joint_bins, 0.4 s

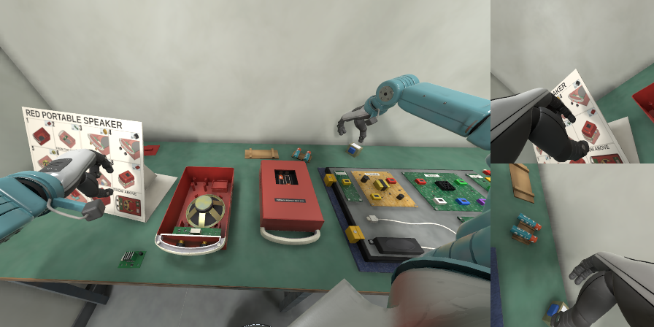R joints 105 89 -93 78 79 -59 -13, 471 -672 118, -15 -29 -94, 99 -4 -14, 64, tips 15 7 124, 21 86 125, 4 86 125. L joints 79 43 -62 130 27 -82 63, 559 117 195, 41 -9 -91, -89 19 -42, 23, tips 15 -20 124, 15 -73 125, 6 -43 74. Torso joints 206. Base. Head -29 43. Camera 185 -40 485, 64 -35 -68, -48 -88 0

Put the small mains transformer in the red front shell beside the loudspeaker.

114 113 127 75 142 149 89 172 128 128 128 128 128 128 128 128 128 128 128 128 128 128 128 128 61 128 128 128 128 128 128 128 128 128 128 128 128 128 128 128
